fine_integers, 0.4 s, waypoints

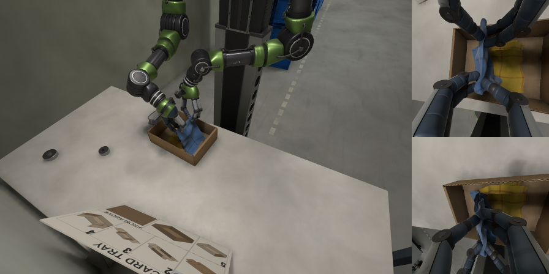R 422 14 126, -14 29 -95, 1 -95 -30, 0, tips 0 -8 143, 12 8 145, -12 8 145. L 339 13 126, 35 28 -89, 1 -95 -30, 1, tips 0 8 144, 12 -10 146, -12 -9 145. Base. Camera 798 411 693, -54 -38 -76, -56 83 -2
42204,1372,12608,-28323,-396,1989,0,0,-832,14345,1151,833,14508,-1152,799,14541,33855,1280,12554,-27962,627,-5109,55,0,818,14356,1151,-956,14561,-1152,-938,14529,0,0,0

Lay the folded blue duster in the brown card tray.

42131,-3041,9069,-28357,-402,1979,0,0,60,13943,1151,276,14272,-1151,152,14297,33782,-3120,9094,-28014,637,-5116,0,0,365,14205,1151,-553,14410,-1151,-588,14429,-1,-10,1
